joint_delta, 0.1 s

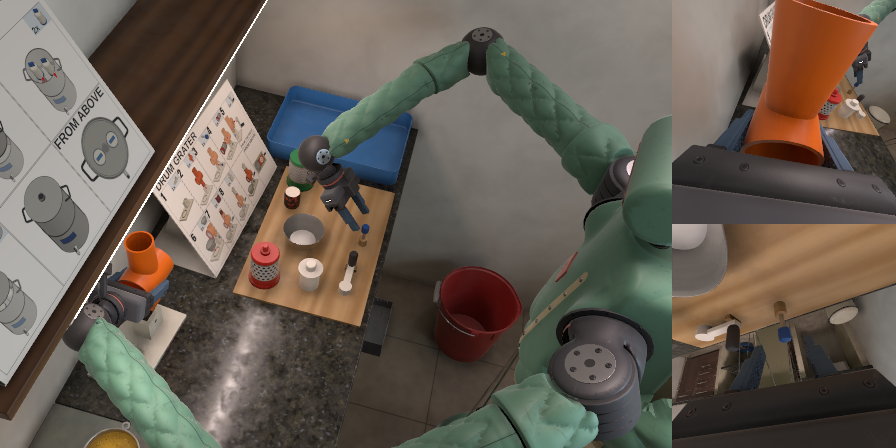R joints 90 44 -107 104 -61 94 -123, 629 -192 102, -64 0 -77, 0 -100 0, 54. L joints 63 45 -57 73 127 -70 -70, 939 272 204, 6 -89 -44, -100 -9 4, 78. Torso joints 640. Camera 356 923 1389, 19 -63 -76, -91 -40 10

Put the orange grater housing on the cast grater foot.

L487490515469507490453485
